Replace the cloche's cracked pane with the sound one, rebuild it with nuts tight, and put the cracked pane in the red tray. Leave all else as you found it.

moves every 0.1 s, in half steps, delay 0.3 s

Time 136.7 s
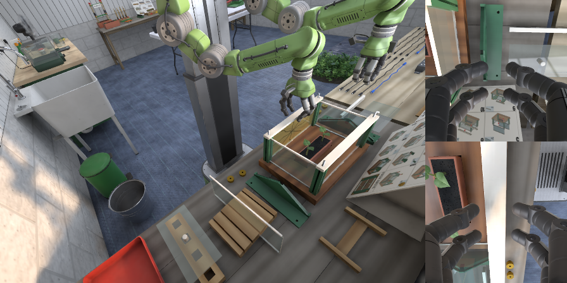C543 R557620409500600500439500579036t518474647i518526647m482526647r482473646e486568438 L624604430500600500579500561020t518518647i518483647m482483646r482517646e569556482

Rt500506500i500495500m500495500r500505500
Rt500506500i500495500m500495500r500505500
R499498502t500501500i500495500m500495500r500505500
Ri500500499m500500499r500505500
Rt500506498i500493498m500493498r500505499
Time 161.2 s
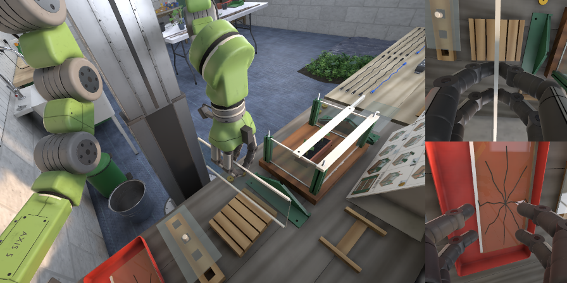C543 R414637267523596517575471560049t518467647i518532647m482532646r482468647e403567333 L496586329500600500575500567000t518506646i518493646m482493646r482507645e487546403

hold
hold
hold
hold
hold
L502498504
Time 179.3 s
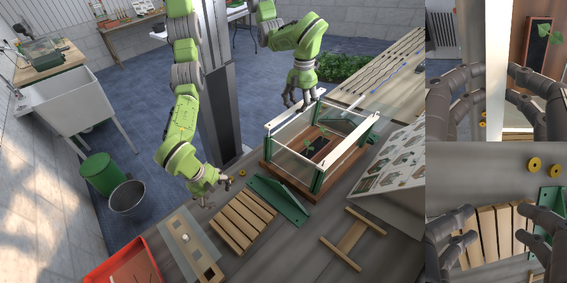C543 R477637342523596517574471561049t518467647i518532647m482532646r482468647e465567408 L558611409500600500561500421018t518517646i518483646m482483646r482517646e547567484

L493502502500496497500
L495508503
L499514504
L500516503
L502514501500500500500
L500514503
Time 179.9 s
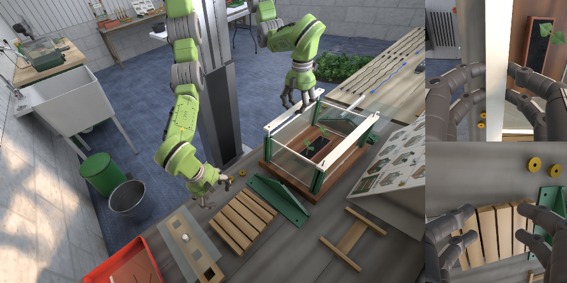C543 R477637342523596517574471561049t518467647i518532647m482532646r482468647e465567408 L557613410501600500562500422018t518517646i518483646m482483646r482517646e547568484

L500514503
L500514503
L500514503m500531485r500470485
L500514503
L500514503
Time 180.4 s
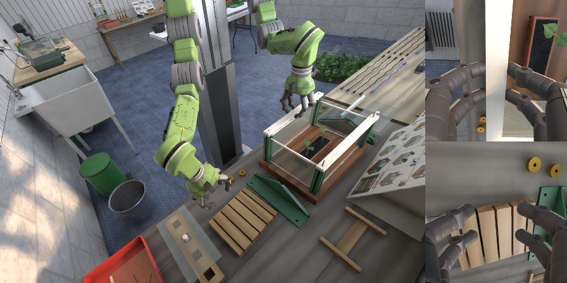C543 R477637342523596517574471561049t518467647i518532647m482532646r482468647e465567408 L557617409501600501562500422018t518517646i518483646m482483646r482517646e547569484

L499512504
L500506503
L500502503
L500500503
hold
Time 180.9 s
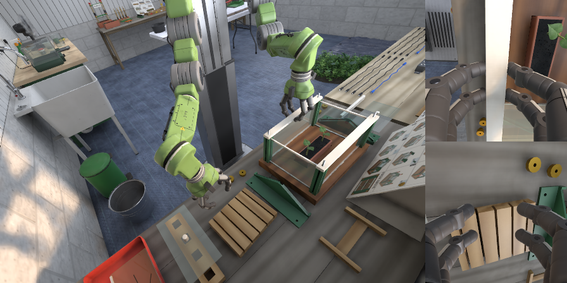C543 R477637342523596517574471561049t518467647i518532647m482532646r482468647e465567408 L557621409501600501562500422018t518517646i518483646m482483646r482517646e547570485

hold
Lt500488495i500518493m500516494r500484494
Lt500499500i500501500m500501500r500499500
Lt500501500i500499500m500499500r500501500
Lt500501500i500499500m500499500r500501500
Lt500502499i500499499m500499499r500501499
Lt500502500i500498500m500498500r500502500
Lt500506500i500494500m500494500r500506500
Lt500505500i500495500m500495500
hold
Lm500499500
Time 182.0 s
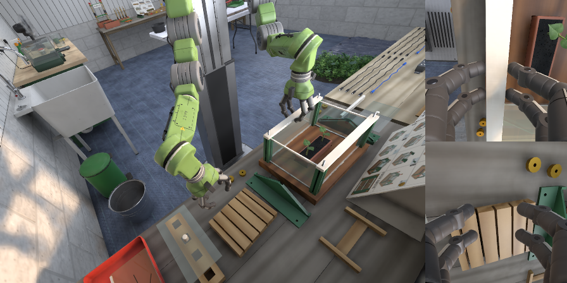C543 R477637342523596517574471561049t518467647i518532647m482532646r482468647e465567408 L557621409501600500562500422025t518521646i518480646m482479646r482520646e547570485

hold
hold
R512496504499500502500t500505500i500495500m500495500r500505500 L500488503
R527494508498500503500 L500474503
R551492513495500506500t500505500i500495500m500495500r500505500 L505460504500496500500t500496499i500506498m500507498r500493498
R574492516493502509500t500505500i500495500m500495500r500505500 L515456507500488500500t500499500i500501500m500501500r500499500
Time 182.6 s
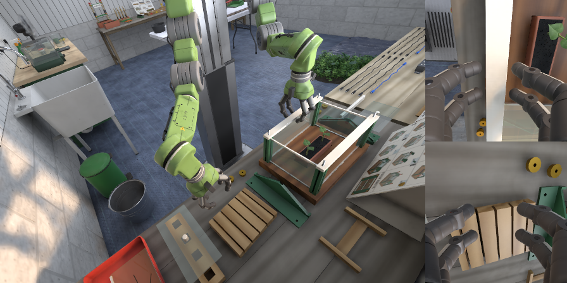C543 R477637342523596517574471561049t518468647i518532647m482532646r482468647e466567409 L557621409501600500562500422034t518525646i518475646m482475646r482525647e547570485

R596494520491502511500t500504499i500494499m500494499r500506499 L547468512500466500500t500495499i500508498m500508498r500492498
R609498523490502513500t500513496i500482494m500482494r500519494e522504515 L578486518500444500500t500501501i500498501m500497501r500502501e520496498
R617506524489500514500t500503499i500496499m500496499r500504499 L604498524500426500500m500497501
R617512524489500514500t500498502i500504502m500504502r500496502 L615500525500416500500
R612512523488502511500t500494502r500491503 L620504526500412500500
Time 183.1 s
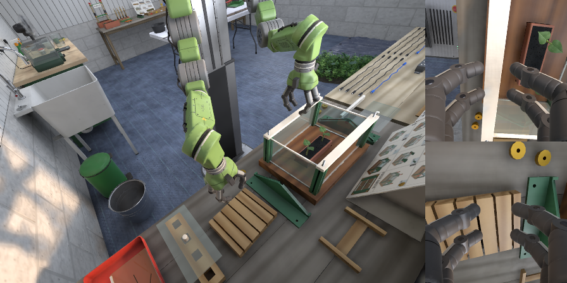C543 R495636346515598512577481561032t518476646i518523646m482523646r482477646e473569415 L563612411501600501574500433026t518522646i518480645m482480645r482520645e549567484

R601510521490502510500t500497501 L620506526498412499500r500501500
R583508517491502508500 L619508528498414499500
R563506514495500506500 L617512529498414499500
R541504509496500505500 L613526525500416497500
R526502505 L602544522500424497500
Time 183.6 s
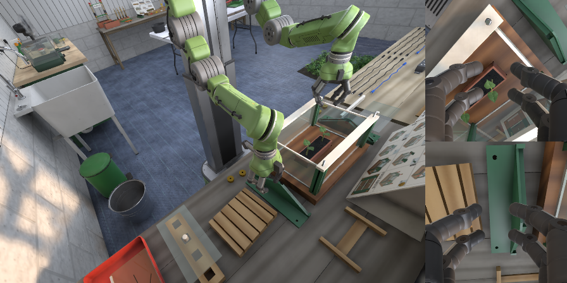C543 R523639351503600503579496562032t518476646i518524647m482524647r482477647e484569416 L593614417499600500600501502031t518524647i518477646m482476647r482523647e558565483

R512500504 L569570516500448497500
L535588507500474497500
L510586503500490497500
L500568503
L496546502
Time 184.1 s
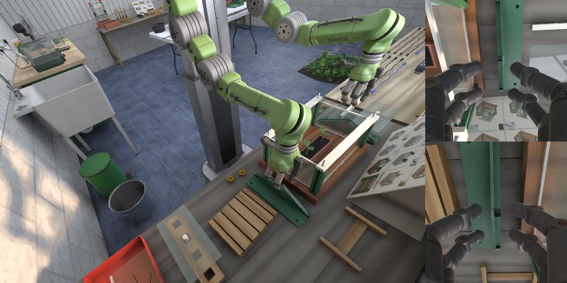C543 R532640352500600500579500562032t518476646i518524647m482524647r482476647e487569415 L618626422499600501580501560031t518524647i518477646m482476647r482524646e567566480

L496530499
hold
L497504500498502499500
hold
hold
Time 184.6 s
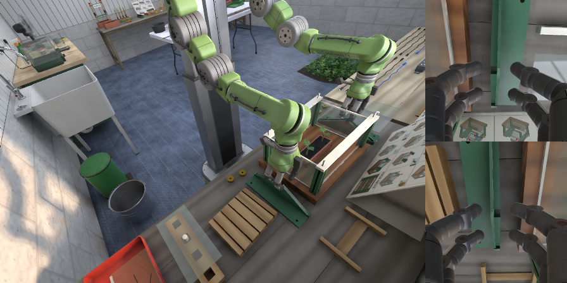C543 R532640352500600500579500562032t518476646i518524647m482524647r482476647e487569415 L618640422500600501578500562031t518524647i518477646m482476647r482524646e568568479

hold
L499498502
hold
L497498500
hold
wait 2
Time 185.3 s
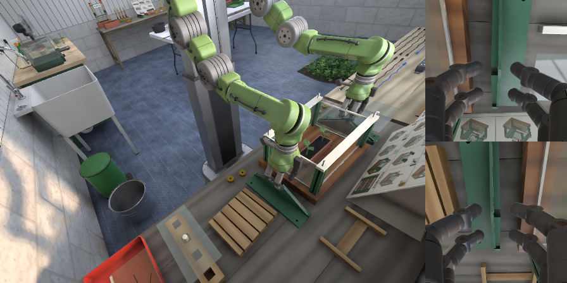C543 R532640352500600500579500562032t518476646i518524647m482524647r482476647e487569415 L618640422500600500579500562031t518524647i518477646m482476647r482524646e567568480

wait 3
R499510502 L500508503
R499520502497500500500t500502500i500497500m500498500r500502500 L500520503t500498500i500502500m500502500r500498500
R499530502t500505499i500491498m500491498r500508498 L500530503t500494498i500507498m500508498r500493498
R500532500t500502500i500498500m500498500r500502500 L499534502t500498500i500501500m500502500r500498500
R500536500t500506498i500490497m500490497r500510497 L499536502t500494498i500507498m500508498r500492498
R499534502t500499501i500503501m500503501r500498501 L499534502t500502501i500498501m500498501r500502501
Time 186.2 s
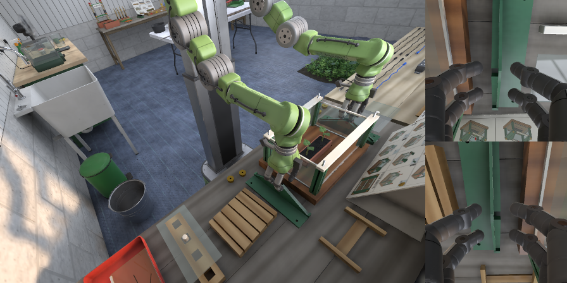C543 R531643352500600500579501562029t518477646i518523647m482523647r482477647e488569415 L618643422500600500579500562029t518523647i518477646m482477647r482523646e568569479

R499526502r500497501 L498528503
R498518503t500500501i500500501m500500501r500499501 L499518502t500500501i500499501m500500501r500500501
R499510502t500505500i500496500m500496500r500504500 Lt500496501i500503501m500504501r500496501
Ri500495500m500495500r500504500 L499502502t500495500m500505500
Rt500505500i500495500m500495500r500504500 L499500502t500495500i500504500m500505500r500495500
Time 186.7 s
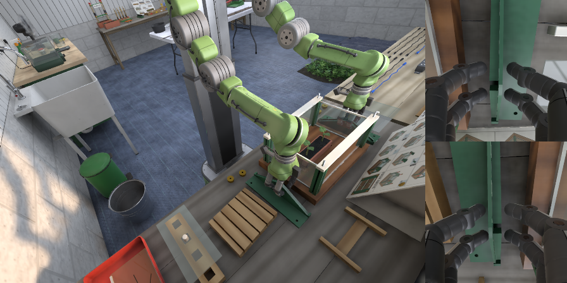C543 R532651352500600500579501562025t518479647i518520647m482520647r482480646e488570414 L618651422500600500579500562025t518521647i518480646m482480646r482520646e569570478

Rt500505500i500495500m500495500r500504500 Lt500494500i500505500m500506500r500494500
Rt500505500i500495500m500495500r500504500 Lt500495500i500505500m500505500r500494500
Rt500499500i500499500m500498500r500504500 Li500505500m500501500r500494500
Rt500508496i500488495m500489495r500510496 Lt500497499i500502499m500503499r500497499
Rt500517492i500477488m500477488r500522489 Lt500489495i500513494m500516493r500485493
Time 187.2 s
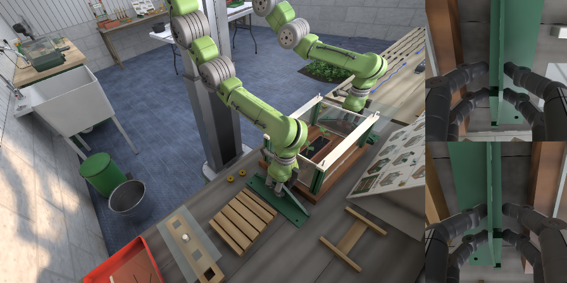C543 R532652352500600499579501562012t518486647i518514647m482514647r482485646e489570414 L618652422500600500579500562012t518513647i518485647m482486647r482514647e569570478

Rt500523488i500468481m500469481r500530482 Lt500481491i500525487m500527486r500474486
Ri500470482m500470482r500529483 Lt500477487i500532481m500534480r500468480
Ri500470483m500470483r500529484 Lt500478488i500531482m500533481r500469481
Li500531483r500469482
R498494503 L499494502
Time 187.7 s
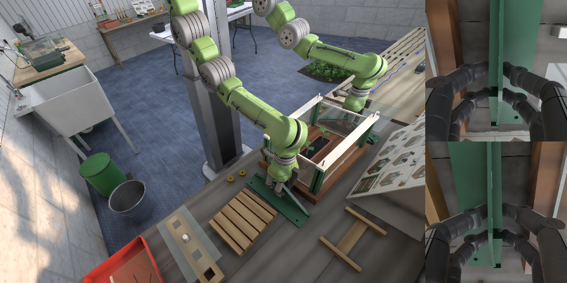C543 R532652352500600499579501562008t518488646i518512646m482511646r482488645e489570414 L618652422500600500579500561008t518511646i518487646m482487646r482511646e569570478

R499486502 L499486502
R499478502 L499478502
R499472502 L499470502
R498462503 L499460502
R500446500 L499446502
R499428502 L499428502
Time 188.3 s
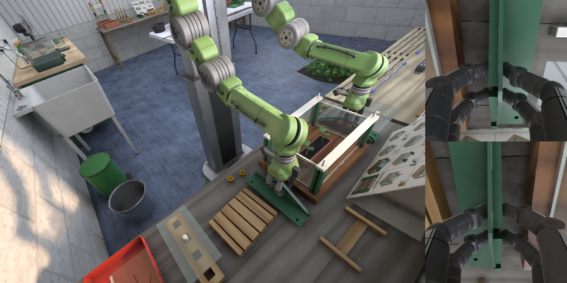C543 R532650352500600499579500561008t518488646i518512646m482511646r482488645e488570415 L618649422500600500579500562008t518511646i518487646m482487646r482511646e568570479

R499406502 L499406502
R499388502 L499388502e502480497
R499380502e507476491 L499380502
R499380502e510470487 L500378500e507482491
R502380501 L497380500
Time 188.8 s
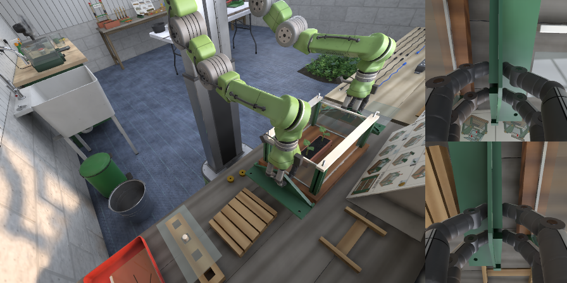C543 R532632352500600499579500562008t518488646i518512646m482511646r482488645e487567416 L618632422500600499579500562008t518511646i518487646m482487646r482511646e567567481

R513392516 L482392488
R536416541 L450418470
R556450565 L425450453
R566482575 L414482447
R562504570 L419506451
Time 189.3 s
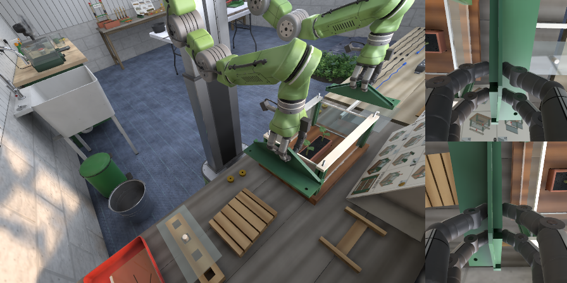C543 R534603354500600499579500561008t518488646i518512646m482511646r482488645e489559416 L616602420501600499579500562008t518511646i518487646m482487646r482511646e567559478

R549516557 L434516461
R536516541 L451516471
R522512527 L468510482
R512504514500500500500 L482504491
R504500508
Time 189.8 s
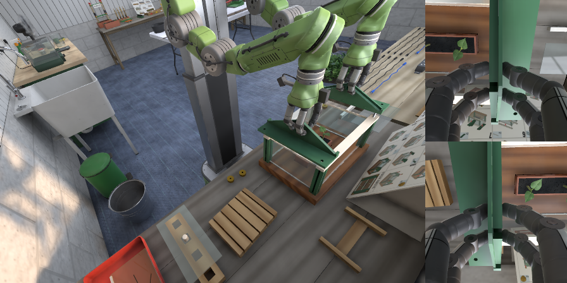C543 R548601370499600499579501562008t518488646i518512646m482511646r482488645e494560421 L597601408501600500579499562008t518511646i518487646m482487646r482511646e561558474

R499498504
hold
hold
hold
hold
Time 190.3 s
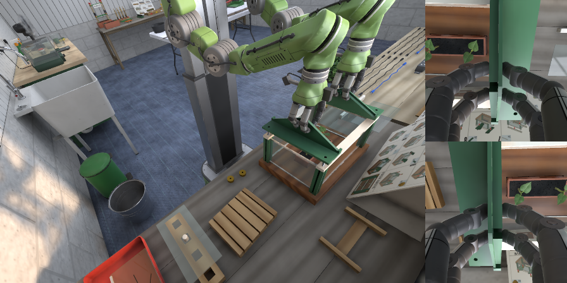C543 R551602373499600499579501561008t518488646i518512646m482511646r482488645e494560422 L594602406500600500579500561008t518511646i518487646m482487646r482511646e560558474

R497498500
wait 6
R499500502 L499494502500502500500
R500502503 L499490502500502497500
R500508503 L499498502500502497500
R499512502 L499508502
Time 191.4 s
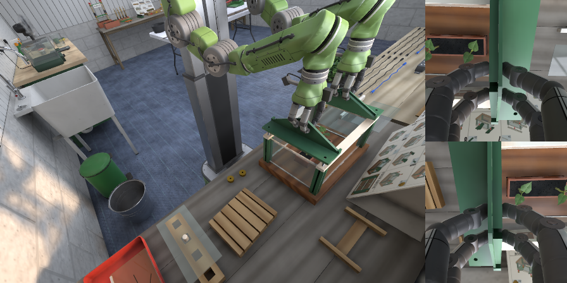C543 R551602373499600499579501561008t518488646i518512646m482511646r482488645e494560422 L594602406500600500579500561008t518511646i518487646m482487646r482511646e560558473

R499516502 L499514502
R499514502 L499514502
R499514502 L499514502
R499512502 L499514502
R498512503 L498512503
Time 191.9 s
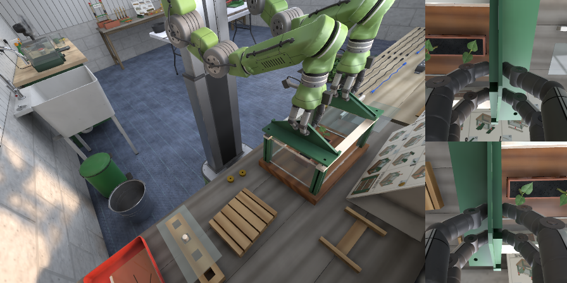C543 R551606373499600499579501561008t518488646i518512646m482511646r482488645e494562422 L594604406501600500580499560008t518511646i518487646m482487646r482511646e560559474

R498508503e500506500 L498506503e500494500
Rm500471484 L498502503
L499500502
R499498502
hold
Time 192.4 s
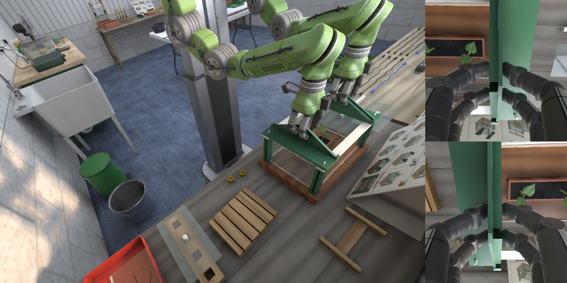C543 R551609373499600499579501561008t518488646i518512646m482511646r482488645e494564422 L594607406501600500580499560008t518511646i518487646m482487646r482511646e560559474

hold
Rt500511495i500484492m500484493r500515493 Lt500489495i500517493m500518492r500484493
Rt500499500i500499500m500499500r500501500 Lt500501500i500501500m500501500r500499500
Ri500501500m500501500r500499500 Li500499500m500499500r500501500
R499500502t500499500i500501500m500501500r500499500 Lt500501500i500499500m500499500r500501500
Rt500499500i500502500m500501500r500499500 Lt500501500i500499500m500499500r500501500
Rt500498500i500502500m500502500r500498500 Lt500502500i500498500m500498500r500502500
Rt500495500i500506500m500506500r500495500 Lt500507500i500494500m500494500r500507500
Ri500505500r500495500 Li500494500
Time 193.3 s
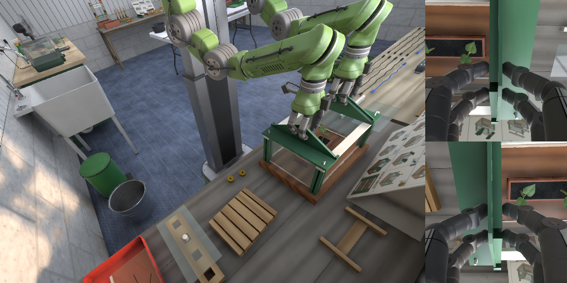C543 R551609373499600499579501561013t518485646i518514646m482514646r482485646e494564422 L594607406501600500580499560013t518513647i518484647m482485647r482514647e560559474

Li500497500m500497500
Lr500502500
Li500501500
hold
hold
